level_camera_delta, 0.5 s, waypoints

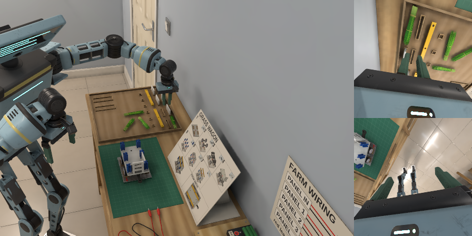R -371 890 999, 0 100 0, -42 0 -91, 110. L -4 1114 1659, 0 100 0, -96 0 -30, 20. Base. Camera 1220, 3 59 81, 100 -5 0

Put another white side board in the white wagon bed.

R500499500 L511536551500500500500
